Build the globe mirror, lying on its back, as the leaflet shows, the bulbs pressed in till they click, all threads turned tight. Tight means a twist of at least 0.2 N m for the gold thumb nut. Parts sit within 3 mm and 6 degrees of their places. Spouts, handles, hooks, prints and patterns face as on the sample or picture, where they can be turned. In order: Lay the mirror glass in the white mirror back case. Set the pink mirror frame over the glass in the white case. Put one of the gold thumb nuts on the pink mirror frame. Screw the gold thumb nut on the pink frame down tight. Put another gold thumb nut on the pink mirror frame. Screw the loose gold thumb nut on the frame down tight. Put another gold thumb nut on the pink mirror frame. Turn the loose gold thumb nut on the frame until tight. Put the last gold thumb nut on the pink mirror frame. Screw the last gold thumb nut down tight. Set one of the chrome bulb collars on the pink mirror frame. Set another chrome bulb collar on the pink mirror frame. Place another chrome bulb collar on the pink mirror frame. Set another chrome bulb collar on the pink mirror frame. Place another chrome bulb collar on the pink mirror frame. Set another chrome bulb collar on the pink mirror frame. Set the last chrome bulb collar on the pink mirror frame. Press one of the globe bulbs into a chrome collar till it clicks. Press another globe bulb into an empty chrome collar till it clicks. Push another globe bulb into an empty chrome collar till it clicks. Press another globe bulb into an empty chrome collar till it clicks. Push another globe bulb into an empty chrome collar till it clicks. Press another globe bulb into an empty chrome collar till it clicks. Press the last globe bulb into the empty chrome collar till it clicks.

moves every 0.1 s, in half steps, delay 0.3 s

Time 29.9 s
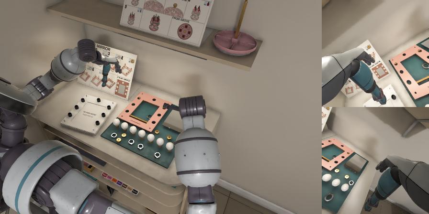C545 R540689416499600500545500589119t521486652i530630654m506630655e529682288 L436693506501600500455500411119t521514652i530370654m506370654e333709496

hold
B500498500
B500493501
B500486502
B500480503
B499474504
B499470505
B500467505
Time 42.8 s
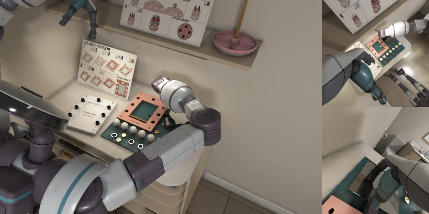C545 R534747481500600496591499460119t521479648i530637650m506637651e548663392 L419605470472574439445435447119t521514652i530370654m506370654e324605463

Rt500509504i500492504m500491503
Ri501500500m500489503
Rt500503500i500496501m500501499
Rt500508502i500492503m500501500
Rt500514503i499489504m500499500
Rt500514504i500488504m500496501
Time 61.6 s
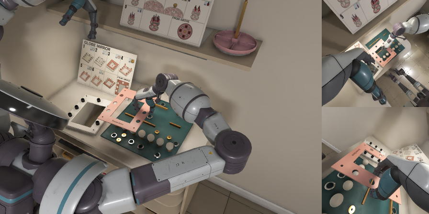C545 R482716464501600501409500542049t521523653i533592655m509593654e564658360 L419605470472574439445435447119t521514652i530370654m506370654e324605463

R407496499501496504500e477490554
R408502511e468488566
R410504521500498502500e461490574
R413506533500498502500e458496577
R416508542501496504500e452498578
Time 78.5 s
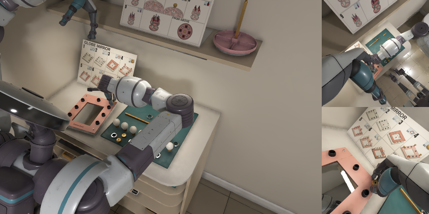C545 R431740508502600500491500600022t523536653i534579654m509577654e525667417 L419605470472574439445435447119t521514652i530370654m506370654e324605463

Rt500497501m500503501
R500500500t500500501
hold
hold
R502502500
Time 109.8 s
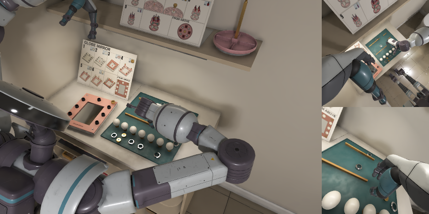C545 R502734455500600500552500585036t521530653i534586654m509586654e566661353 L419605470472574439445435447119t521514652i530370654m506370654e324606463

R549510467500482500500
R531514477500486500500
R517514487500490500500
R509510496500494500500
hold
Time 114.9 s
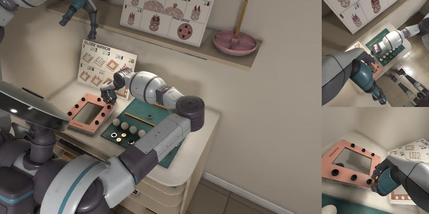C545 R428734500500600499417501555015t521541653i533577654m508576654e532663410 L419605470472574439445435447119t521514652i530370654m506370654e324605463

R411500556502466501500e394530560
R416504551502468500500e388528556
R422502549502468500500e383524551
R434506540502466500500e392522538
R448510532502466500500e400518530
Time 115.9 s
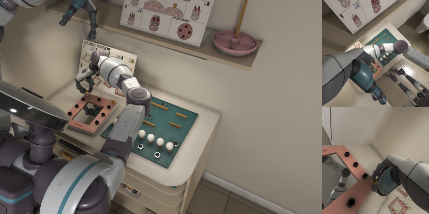C545 R388735525500600500400500496015t521541653i533577654m508576654e478678439 L419605470472574439445435447119t521514652i530370654m506370654e324605463

Rt500505499i500496499m501497499
hold
R500504500
R500508498i499497499
R500512498
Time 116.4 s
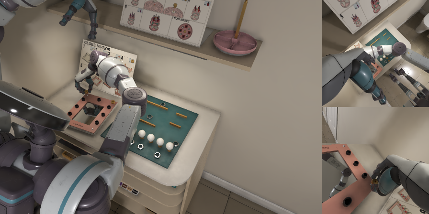C545 R387736525500600500400500490015t521540653i534577654m509576654e474679440 L419605470472574439445435447119t521514652i530370654m506370654e324605463

R500514498
R500514500
R500512500
R500508500
R500506500500504498500
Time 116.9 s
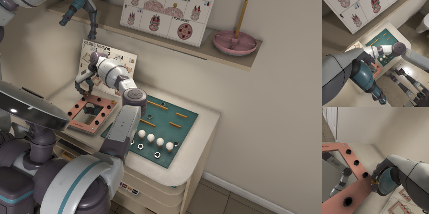C545 R387739525500600500400500490016t521540653i534576654m509576654e474680439 L419605470472574439445435447119t521514652i530370654m506370654e324605463

R500502498500522500500t501507498e528488497
R500502498500544500500t502508498
R501502498500560500500t502510497i499497499m499497499e568464484
R499502496500568500500t502510497i499496499m499496499e564444484
R499502496500568502500
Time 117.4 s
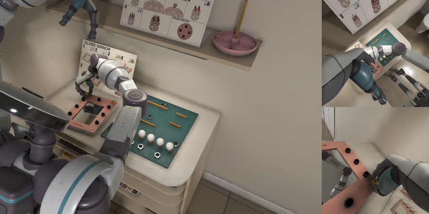C545 R387741525501600500400501497016t520539653i534576654m509575654e476680439 L419605470472574439445435447119t521514652i530370654m506370654e324605463

R499502496500562502500e532430490
R497504497500558502500
R497504497500558500500
R497504497500556500500e493450498
R497504497500554500500e500488498
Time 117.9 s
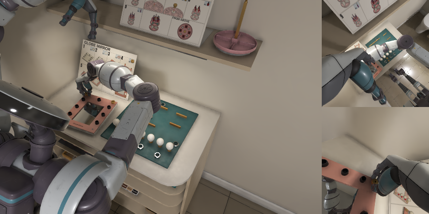C545 R387741525501600499415501552015t520540653i534576654m508576654e489666436 L419605470472574439445435447119t521514652i530370654m506370654e324605463

R497502497500556500500e499518502
R496502499502566500500e495546505
R496502499502576500500e484576510
R496502499502574500500e474582511
R496500501501562498500e462574512
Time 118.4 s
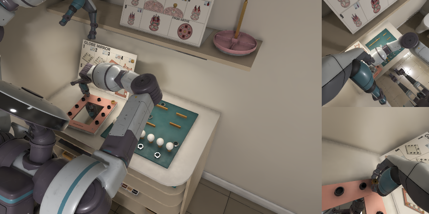C545 R387740524500600499452501588015t520541652i534576654m508576654e489657435 L419605470472574439445435447119t521514652i530370654m506370654e324605463

R496500501500538498500
hold
hold
Rt504509498m500495498
Rt503508498m500496498
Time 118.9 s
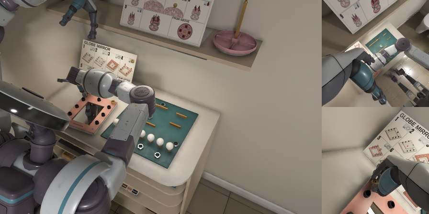C545 R386741524499600499507501600015t520540652i534576654m508576654e484674437 L419605470472574439445435447119t521514652i530370654m506370654e324606463

Rt501503499i500498499m500498499e501518498
R498500499500498500500t499500500i500501500m500501500e501526498
R498500500500484500500t499500500e509534496
R499500502500464500500t500499500i500501500m500501500
R501500504500442500500i500501500m500501500
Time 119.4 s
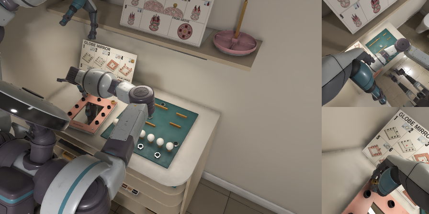C545 R386741524500600499508501600016t521540653i534576654m508575654e483676438 L419605470472574439445435447119t521514652i530370654m506370654e324605463

R501498504500426500500t500498500i500503500m500503500
R503498503500424502500t500495500i500506500m500508500e534508487
R503498503500426502500t500492500i500508500m500508500
R503500503499430502500t500492499m501506500
R498500500499434502500t501497500
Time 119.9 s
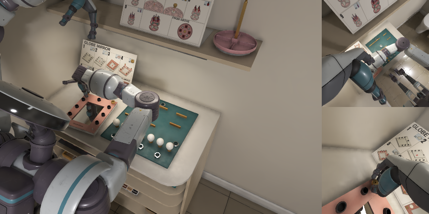C545 R386741525501600499468501595021t521536653i534578654m508578654e490681435 L419605470472574439445435447119t521514652i530370654m506370654e324605463

R498498500499448502500
R500500500498472500500
R500500500500492500500
R500500500
hold
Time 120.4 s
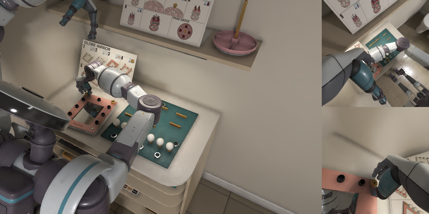C545 R386740525500600500419500559037t521529653i534586654m509587654e491686434 L419605470472574439445435447119t521514652i530370654m506370654e324605463

hold
hold
R502502500
hold
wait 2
R482500501
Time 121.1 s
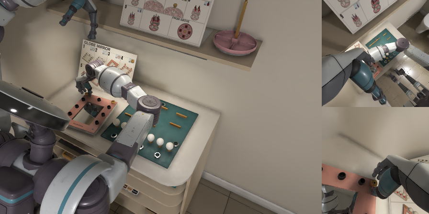C545 R386740525500600500417500556037t521529653i534586654m509587654e490687434 L419605470472574439445435447119t521514652i530370654m506370654e324605463

R467500498
R462500497e474490511
R469500500t500503500
R473500507500500500500
R479500514t500508499
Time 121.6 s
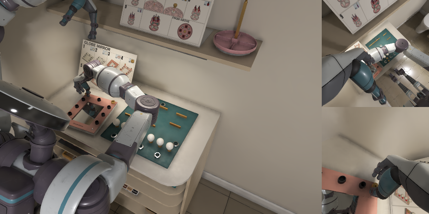C545 R382741525500600500418500557040t521526653i534586654m509587654e488687435 L419605470472574439445435447119t521514652i530370654m506370654e324605463

R483500521t498510499
R491500527t497509499
R499500529
R509500529t493504499
R517500525
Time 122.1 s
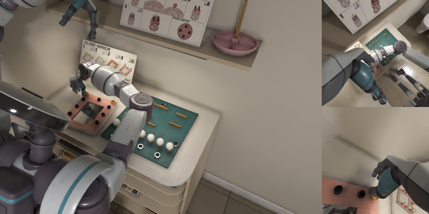C545 R376740527500600499418501557037t526529654i534586654m509587654e481686437 L419605470472574439445435447119t521514652i530370654m506370654e324605463

R519500518t495499499
R521500509t500496500
R523500502t502495501
R523500494t503495501
R522500488t503495501e529496493
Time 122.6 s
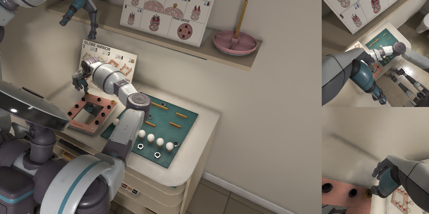C545 R379740533500600499418501557031t519535652i534586654m509587654e478686438 L419605470472574439445435447119t521514652i530370654m506370654e324605463

R518502481t503494501e529494493
R510502475t503493501
R501500471t504494501
R493500471t505497501
R486500477t505500501
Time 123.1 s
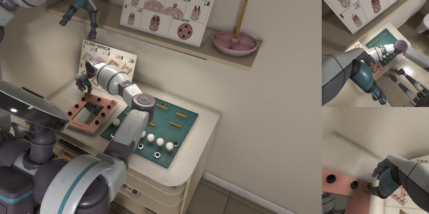C545 R385741531500600500417500557035t519531653i534586654m509587654e484686436 L419605470472574439445435447119t521514652i530370654m506370654e324605463

R479500483t503503500
R475500492
R475500498t501505499
R477502506t499506499
R478500512
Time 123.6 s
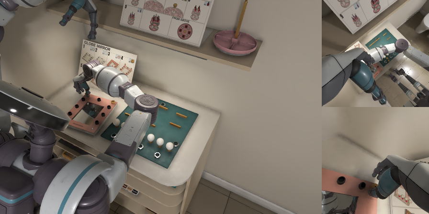C545 R382741525500600500417500557041t524525654i534586654m509587654e487686435 L419605470472574439445435447119t521514652i530370654m506370654e324605463

R482500519t497507499
R490500525t496507499
R499502527t495505499
R507502527t494503499
R516502523t496499500e495494503
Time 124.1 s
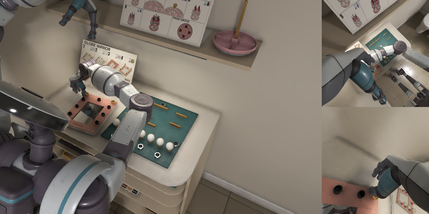C545 R376741527500600499418501557036t526530653i534586654m509587654e481686437 L419605470472574439445435447119t521514652i530370654m506370654e324605463

R519500518t497497501
R523500510t498495501
R525500502t499495501
R525500494t500495501
R524500488t501493501
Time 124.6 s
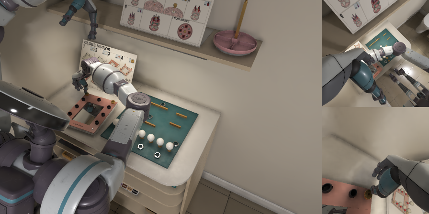C545 R379741533500600499418501557032t520534653i534586654m509587654e478686438 L419605470472574439445435447119t521514652i530370654m506370654e324605463

R517502479t502493501
R510502475t503493501
R501500473
R495500474t504498500
R505500478t503501500
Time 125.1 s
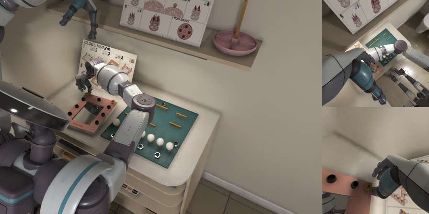C545 R385741531501600500417500557036t518530653i534586654m509587654e484686436 L419605470472574439445435447119t521514652i530370654m506370654e324605463

R514500484t503502500
R512500491t501503500e514494497
Rt500503499
R500500500
Rt499502500
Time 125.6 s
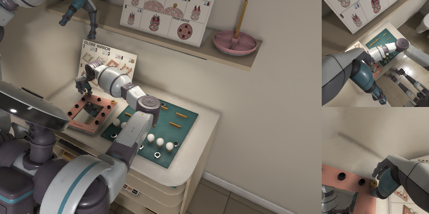C545 R386741525500600500417500556039t522526654i534586654m509587654e490687434 L419605470472574439445435447119t521514652i530370654m506370654e324605463

hold
hold
R500498502
hold
hold
hold
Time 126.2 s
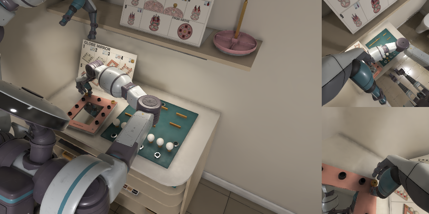C545 R386741525500600500418501557036t522530653i534586654m509587654e490686434 L419605470472574439445435447119t521514652i530370654m506370654e324605463

R484500500
R467500500
R463500499
R469500500
R472500505t501507499
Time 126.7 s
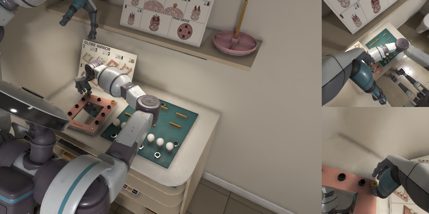C545 R384741525500600500417500556037t521529654i534586654m509587654e489686435 L419605470472574439445435447119t521514652i530370654m506370654e324605463

R474500513t500509498
R481502521t498511498
R490502525t496510498
R499502527
R507502527t494502499e486494503
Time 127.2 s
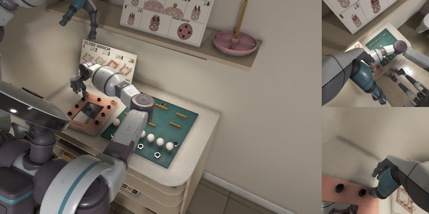C545 R377740526500600499418501557039t525527653i534586654m509587654e483686437 L419605470472574439445435447119t521514652i530370654m506370654e324605463

R514502521t499497501
R519498516t500495501
R521498509t501494501
R526500504t501494501
R525502494t501493501
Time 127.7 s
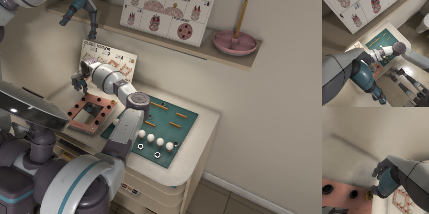C545 R377741532500600499418501557031t520535652i534586654m509587654e478686438 L419605470472574439445435447119t521514652i530370654m506370654e324605463

R525502485
R519502479t502492502
R510500475t503492502
R499502473
R491502473
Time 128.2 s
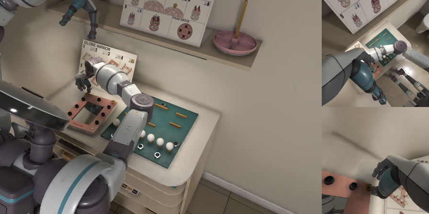C545 R384741532500600500418500557035t519531652i534586654m509587654e482686437 L419605470472574439445435447119t521514652i530370654m506370654e324605463

R488500478t502501500
R481500484t502504499e499490502
R477500491t501505499e489492505
R475500498t501506499e485498504
R475500506t501508499
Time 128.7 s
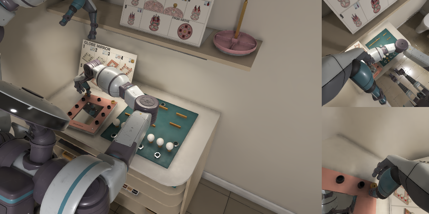C545 R383741526500600500417500556043t522523654i534586654m509587654e487687435 L419605470472574439445435447119t521514652i530370654m506370654e324605463

R477500514t500509499
R482498519t498509499
R492500525t496508499
R499500527t495505499
R507500527t494502499
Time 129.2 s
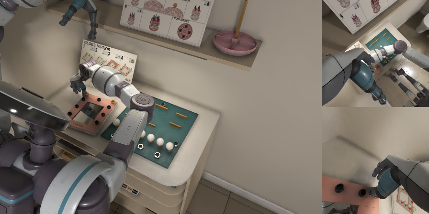C545 R377741526500600499418501557040t525526654i534586654m509587654e483686437 L419605470472574439445435447119t521514652i530370654m506370654e324605463

R514500523t497499500
R519500518t499496500
R523500509t500495501
R525500502t500494501
R523500494
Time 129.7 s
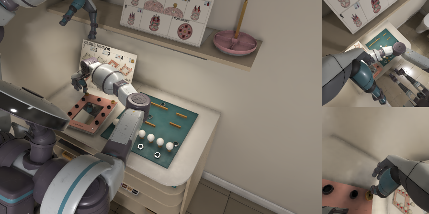C545 R378741533500600499418501557031t521535652i534586654m509587654e478686438 L419605470472574439445435447119t521514652i530370654m506370654e324605463

R524502488t501492501e529496493
R517502479
R510500475t502492501
R501500473t503495501
R495500474t504498501
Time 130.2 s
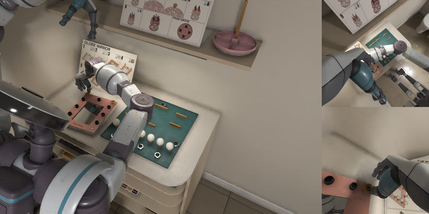C545 R384741532500600500418500557035t519531653i534586654m509587654e482686437 L419605470472574439445435447119t521514652i530370654m506370654e324605463

R505502478t503501501
R514502484t503503500
R513500493t501504499
Rt499504499
R500500500
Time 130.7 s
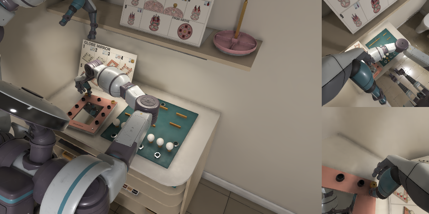C545 R385741526501600500418501557041t522525654i534586654m509587654e488687435 L419605470472574439445435447119t521514652i530370654m506370654e324605463

hold
hold
hold
R484500500
R467500500
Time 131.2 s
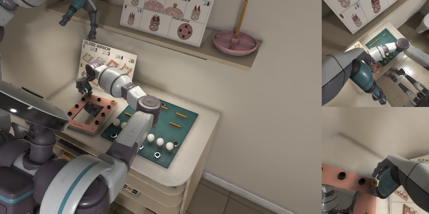C545 R386741525500600500417501556036t522529653i534586654m509587654e490687434 L419605470472574439445435447119t521514652i530370654m506370654e324605463

R463500499e475494508
R469500500t500503500e479492507
R473500507t500507499e475496508
R477500514t499509499e473498509
R483500521t497510498
